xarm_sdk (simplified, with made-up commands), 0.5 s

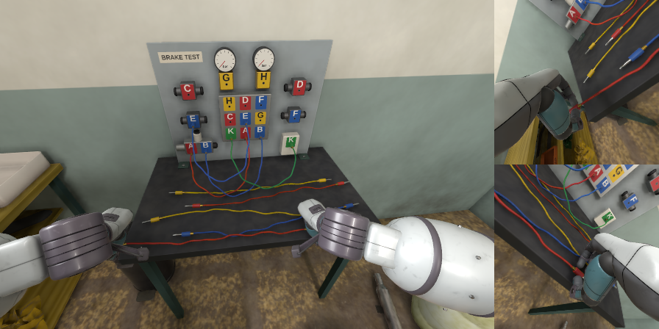R 616 -227 2, 14 -26 -96, 99 13 11, 10, tips 22 37 133, 26 80 135, 9 54 92. L 564 340 46, 1 36 -93, -99 -12 -6, 0, tips 24 -43 133, 27 -71 135, 9 -56 79. Base. Head -3 38. Camera 255 -4 557, 79 -3 -62, -4 -100 0
right.set_servo_cartesian([616.2, -226.6, 1.8, 173.7, 15.9, 95.5])
right.set_gripper_position(69)
right.move_thumb(22.3, 37.1, 133.0)
right.move_index(26.0, 79.8, 135.2)
right.move_middle(8.6, 54.4, 92.5)
left.set_servo_cartesian([563.6, 340.3, 46.3, -176.4, 21.0, -81.8])
left.set_gripper_position(0)
left.move_thumb(24.3, -42.9, 133.2)
left.move_index(27.3, -71.2, 135.2)
left.move_middle(8.8, -55.6, 78.5)
base.move(0.0, 0.0, 0.0)
head.move(-2.5, 38.1)

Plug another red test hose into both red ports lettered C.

right.set_servo_cartesian([616.5, -224.5, -1.8, 173.5, 16.0, 95.4])
right.set_gripper_position(18)
right.move_thumb(24.6, 41.0, 133.3)
right.move_index(26.3, 72.3, 135.3)
right.move_middle(8.6, 54.6, 92.5)
left.set_servo_cartesian([563.8, 340.3, 46.2, -176.4, 21.0, -81.8])
left.move_thumb(25.1, -47.4, 131.6)
left.move_index(28.0, -67.1, 133.1)
left.move_middle(8.8, -54.9, 79.0)
base.move(0.0, 0.1, 0.0)
